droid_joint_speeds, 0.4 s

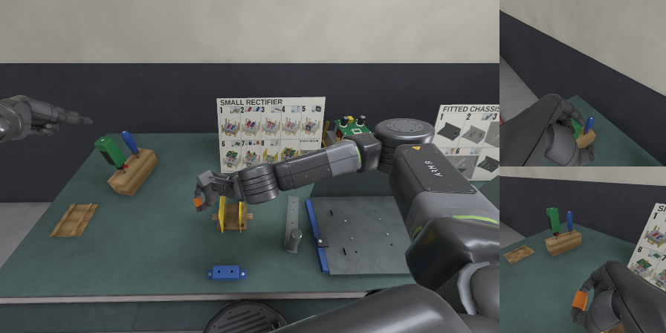R joints 78 37 -98 126 -150 54 -67, 378 39 175, -6 57 -82, 99 11 0, 12, tips 15 28 124, 15 66 125, 7 45 63, -10 42 56, -22 42 51. L joints 115 65 -105 118 -129 59 -51, 537 256 382, 54 -54 -64, -71 -71 0, 21, tips 15 -22 124, 15 -73 126, 6 -44 74, -10 -41 66, -22 -39 60. Torso joints 387. Base. Head -16 47. Camera 59 -13 631, 66 -19 -73, -27 -96 0

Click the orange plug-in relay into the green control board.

[-0.02, 0.56, 0.02, 0.18, -0.11, 0.14, 0.24, 1.00, 0.000, 0.000, 0.000, 0.000, 0.000, 0.000, 0.000, 0.000, 0.000, 0.000, 0.000, 0.000, 0.000, 0.000, 0.000, 0.00, 0.00, 0.00, 0.00, 0.00, 0.00, 0.00, 0.78, 0.000, 0.000, 0.000, 0.000, 0.000, 0.000, 0.000, 0.000, 0.000, 0.000, 0.000, 0.000, 0.000, 0.000, 0.000, -0.001, 0.000, 0.000, 0.000, 0.00, 0.00]
